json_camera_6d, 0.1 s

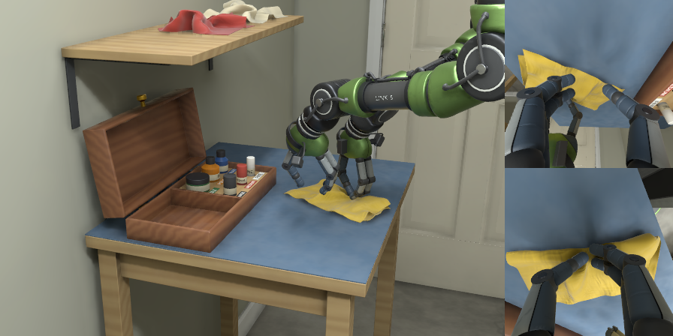R 235 56 1477, 3 96 29, 58 22 -78, 2, tips 0 -9 143, 12 9 145, -12 10 145. L 131 32 1388, 15 78 60, -90 -15 42, 40, tips 0 29 146, 12 -28 147, -12 -28 146. Base. Camera 559, 0 -94 -33
{"right": {"position": [0.235, 0.056, 1.477], "rotation": [0.811, -0.197, 0.551, 0.584, 0.216, -0.783], "gripper": 0.002, "thumb": [0.000, -0.009, 0.143], "index": [0.012, 0.009, 0.145], "middle": [-0.012, 0.010, 0.145]}, "left": {"position": [0.131, 0.032, 1.388], "rotation": [-0.415, 0.603, -0.681, -0.897, -0.145, 0.418], "gripper": 0.040, "thumb": [0.000, 0.029, 0.146], "index": [0.012, -0.028, 0.147], "middle": [-0.012, -0.028, 0.146]}, "base": [0.000, 0.000, 0.000]}

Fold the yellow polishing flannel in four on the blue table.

{"right": {"position": [0.235, 0.058, 1.478], "rotation": [0.812, -0.196, 0.550, 0.583, 0.217, -0.783], "gripper": 0.009, "thumb": [0.000, -0.014, 0.145], "index": [0.012, 0.012, 0.146], "middle": [-0.012, 0.012, 0.146]}, "left": {"position": [0.131, 0.032, 1.388], "rotation": [-0.415, 0.603, -0.681, -0.897, -0.145, 0.418], "gripper": 0.040, "thumb": [0.000, 0.029, 0.146], "index": [0.012, -0.028, 0.147], "middle": [-0.012, -0.028, 0.146]}, "base": [0.000, 0.000, 0.000]}
